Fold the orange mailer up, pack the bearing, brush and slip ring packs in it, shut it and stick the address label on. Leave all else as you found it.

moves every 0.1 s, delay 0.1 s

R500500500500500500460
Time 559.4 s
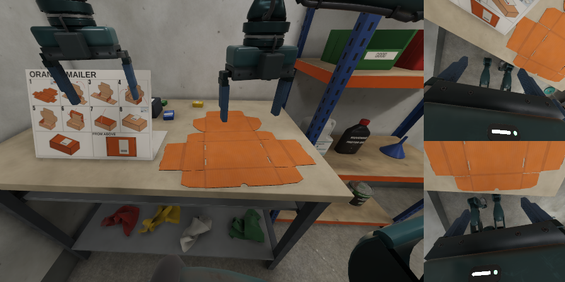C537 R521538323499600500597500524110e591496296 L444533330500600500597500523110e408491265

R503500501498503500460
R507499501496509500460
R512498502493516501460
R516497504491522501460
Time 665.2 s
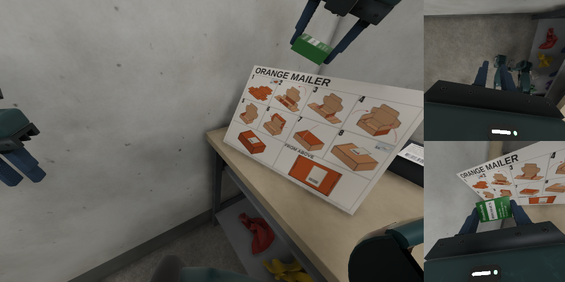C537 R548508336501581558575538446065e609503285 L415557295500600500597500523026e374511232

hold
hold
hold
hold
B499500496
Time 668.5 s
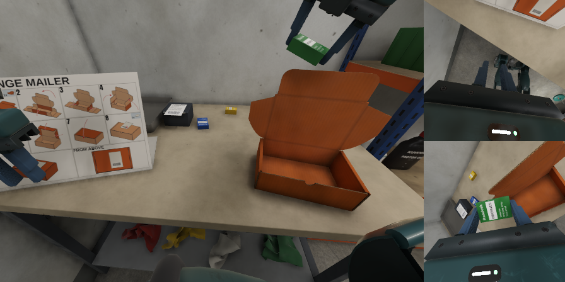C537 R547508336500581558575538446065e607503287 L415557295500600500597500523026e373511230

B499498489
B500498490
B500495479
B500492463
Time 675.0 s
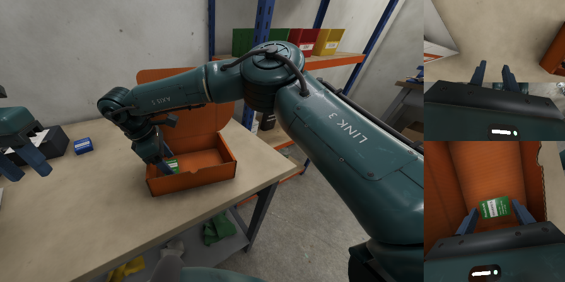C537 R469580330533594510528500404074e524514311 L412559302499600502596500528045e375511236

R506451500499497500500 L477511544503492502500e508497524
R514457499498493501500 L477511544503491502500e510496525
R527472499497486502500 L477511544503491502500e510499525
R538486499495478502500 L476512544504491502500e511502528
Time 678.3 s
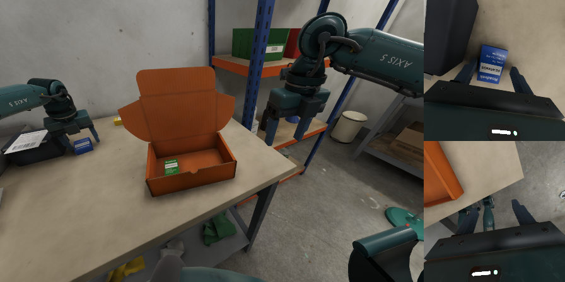C537 R546557326500600500597500524074e612523295 L382589362489598513578500563073e398529280

L500500500
L500500500500500500496
hold
hold
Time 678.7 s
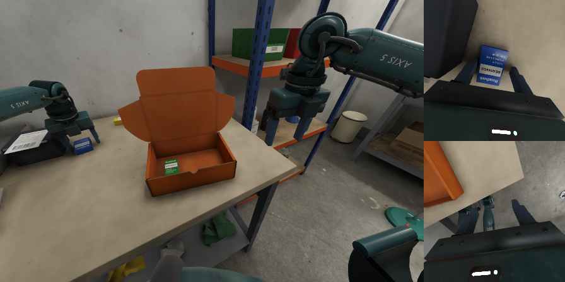C537 R546557326500600500597500524074e612523295 L382590362489598513578500563069e398530281

L500500500500500500496
hold
L500500500500500500496
hold
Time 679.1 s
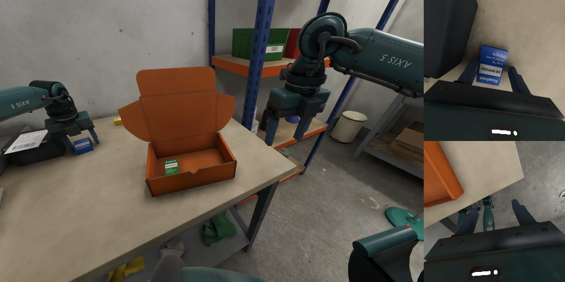C537 R546557326500600500597500524074e612523295 L381590362489598513578500563061e398530281

L500500500500500500496
hold
L500500500500500500496
hold
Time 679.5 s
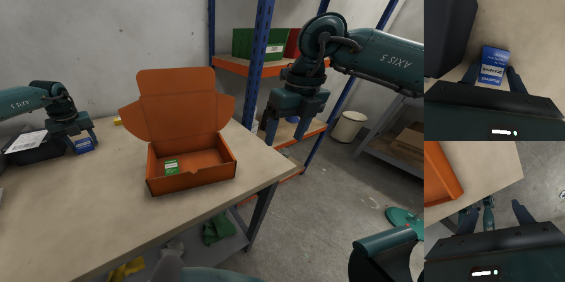C537 R546557326500600500597500524074e612523295 L381590362489598513578500563053e398530281

L500500500500500500496
hold
L500500500500500500496
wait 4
L501489499
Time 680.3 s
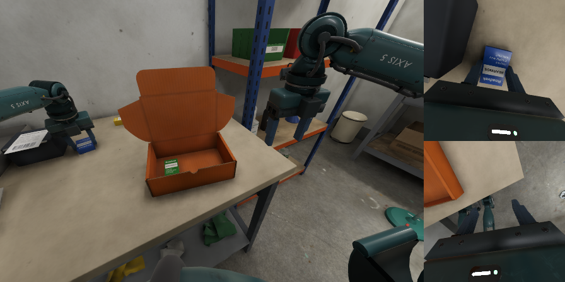C537 R546557326500600500597500524074e612523295 L381590362489598513578500563050e398530281

L502477497
L508465490500500501500
L514460481499499502500e490466481
L521464471499499504500
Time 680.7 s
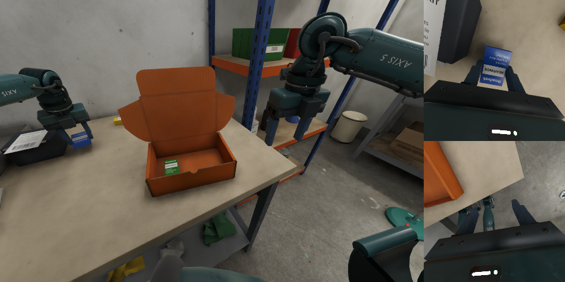C537 R546557326500600500597500524074e612523295 L384580359488598513578501563050e396525278

L527472465498498505500
L530479462497498505500e485480472
L531479463497498504500
L532479464498499504500
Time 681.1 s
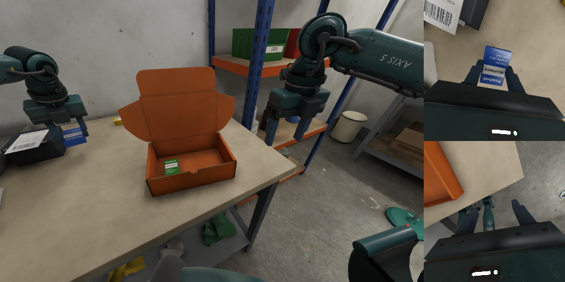C537 R546557326500600500597500524074e612523295 L396567343479597510576509565050e389510264

L535479465498499503500
L538480467498500502500
L540482469498500501500
L543484471498501500500
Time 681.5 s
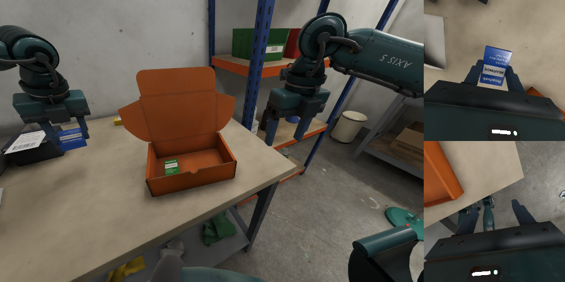C537 R546557326500600500597500524074e612523295 L411559328475597508575514565050e389503257

L545485474499503498500
L547488475500505497500e508486495
L546490476501506497500e508486496
L538493480501506498500e506490497
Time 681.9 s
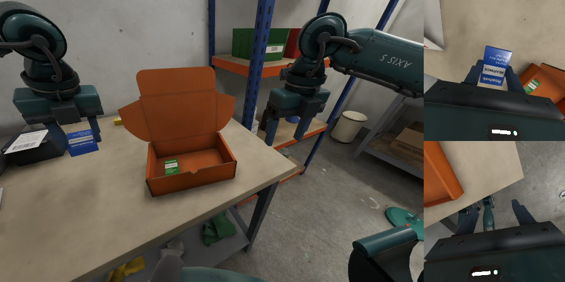C537 R546557326500600500597500524074e612523295 L430554317478597510579512560050e392498255

L527496485501505498500e504494498
L514498492501503499500
L505499497
hold
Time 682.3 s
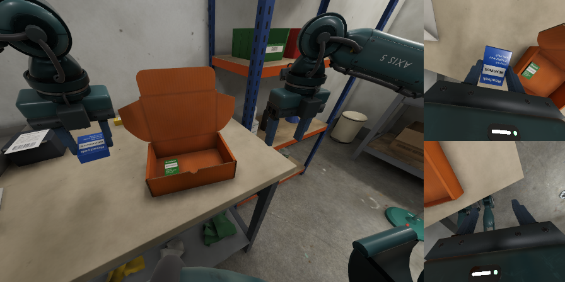C537 R546557326500600500597500524074e612523295 L437553313480597512582510556050e393496254

hold
B500499496
B502495482
B504490464
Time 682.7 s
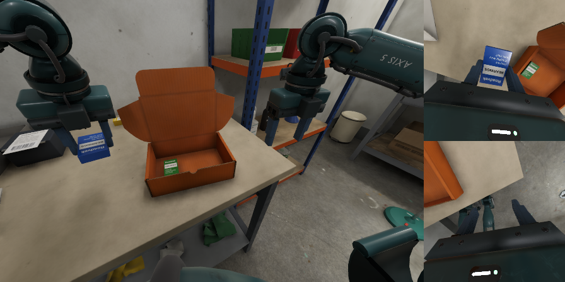C537 R546557326500600500597500524074e611523296 L437553313480597512582510556050e393496254

B505485448
B506482439
B506481437
B506483442
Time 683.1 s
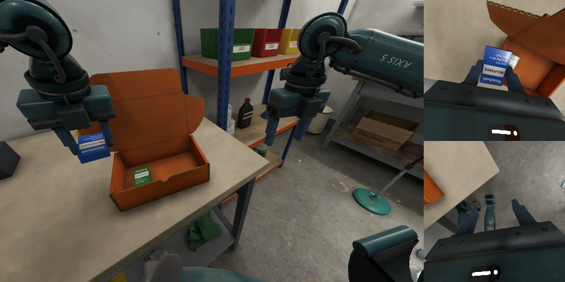C537 R546557326500600501597500524074e609523297 L437553313480597512582510556050e391496251

B504487455
B502492472
hold
hold
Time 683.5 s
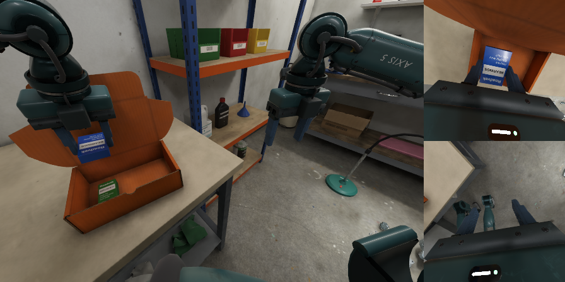C537 R546557326500600500597500524074e611523295 L437553313480597512582510556050e393496255

hold
hold
hold
hold
L504505502500501499500
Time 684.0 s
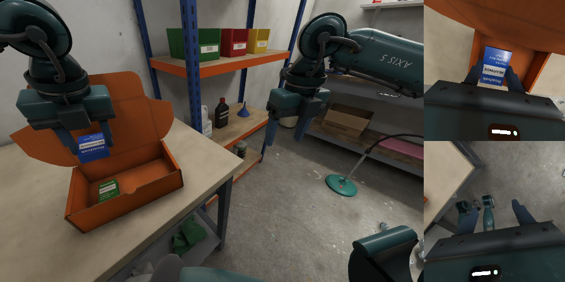C537 R546557326500600500597500524074e612523295 L437553313480597512582510556050e393496255

L510512505501501497500
L516519508501502495500
L520523509502503494500
L518521509502503494500
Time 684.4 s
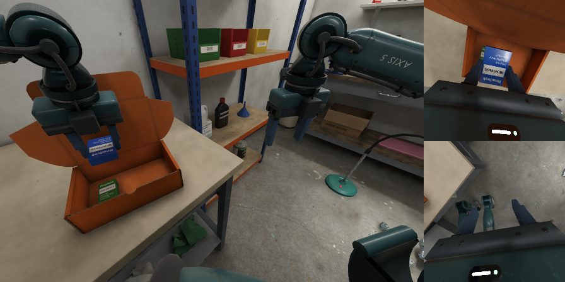C537 R546557326500600500597500524074e612523295 L441559315485598513584505555050e393499259

L513515506501502495500
L507507503
L502502501
hold
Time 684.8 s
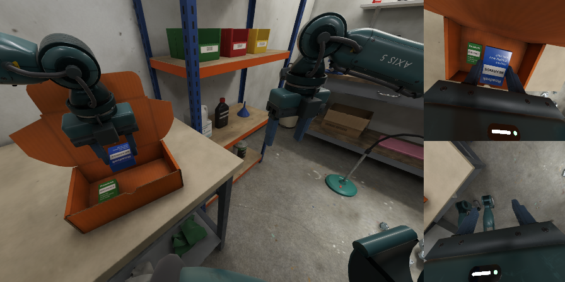C537 R546557326500600500597500524074e612523295 L446564317491599515585500553050e393501261

hold
L500509500
L500519500e499504503
L500531500e500507506
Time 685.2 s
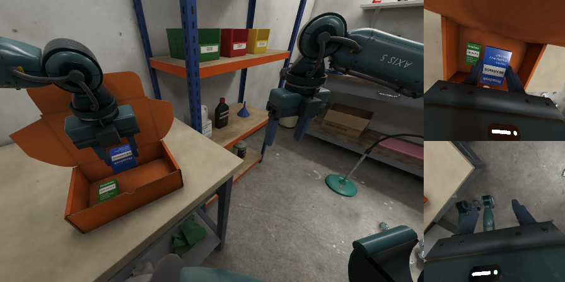C537 R546557326500600500597500524074e612523295 L446567318491599515585500553050e393501262

L500537500
L500542500
L500541500
L500529499
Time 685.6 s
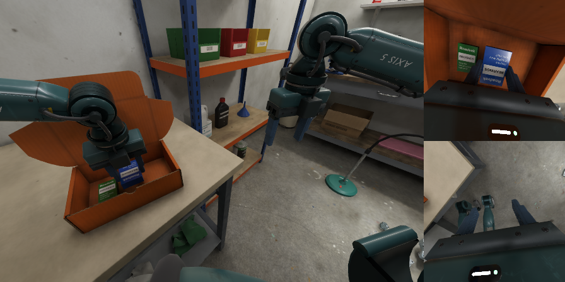C537 R546557326500600500597500524074e612523295 L446585318491599514585500553050e393508267

L500516499
hold
L500502500500500500510
L500500500500500500509
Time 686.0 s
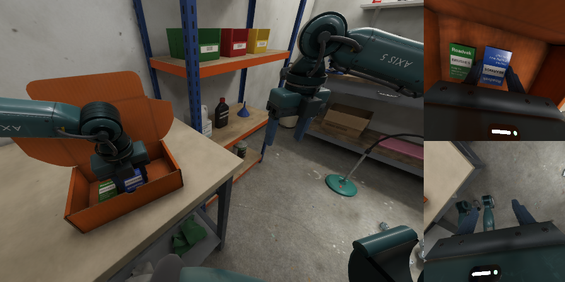C537 R546557326500600500597500524074e612523295 L446589318491599515585500553053e393510268

hold
hold
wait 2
L500489500
L501475500e501487493
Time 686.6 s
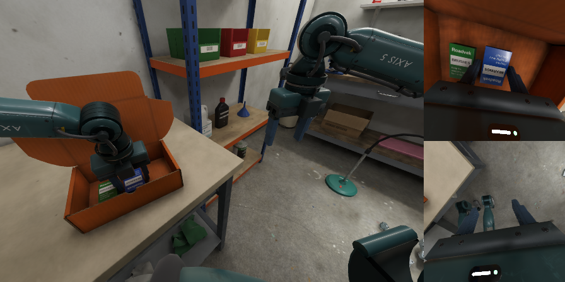C537 R546557326500600500597500524074e612523295 L446589317491599515585500553059e393509268

L501459501e502482489
L499450500500500500524e501481485
L491449496500501500500e495485479
L481454491e488489474
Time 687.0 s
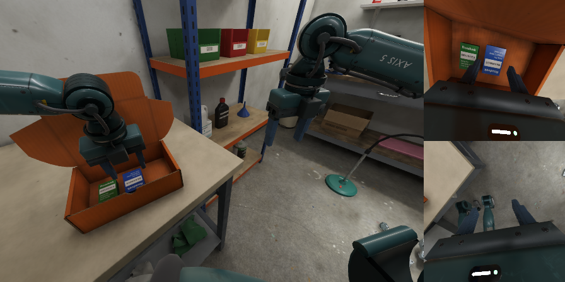C537 R546558326500600500597500524074e612523295 L446574318491598515585500553063e393503263

L467468485500503501500
L455482481500504502500
L450490478500505502500
L449491478500504502500e472517458
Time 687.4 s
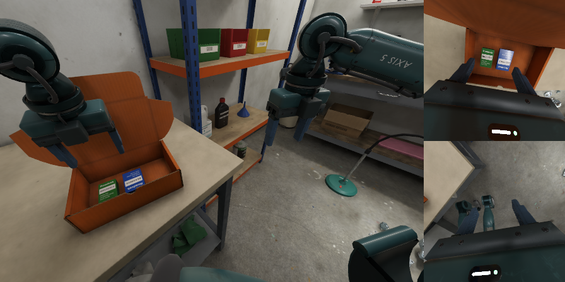C537 R546558326500600500597500524074e612523295 L431559311491598516587501548083e381505246

L449492478500504502500e476519458
L449494478500504502500e479523459
L448497479500504502500e481527461
L447498482501504503500e484529464
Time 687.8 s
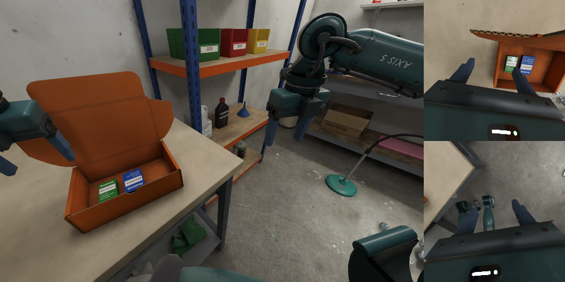C537 R546557326500600500597500524074e612523295 L409556302490598517590502543083e372514228

L445502489503502504500e488529469
L445505498506500505500e492526475
L447509513509497506500
L451510527511495507500
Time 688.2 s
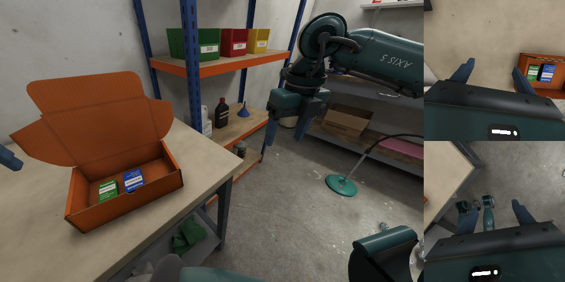C537 R546557326500600500597500524074e612523295 L387557299485596524591504541083e368525218

L457511538512494508500
L461510544512493507500
L464510547511493506500
L466510547511494506500
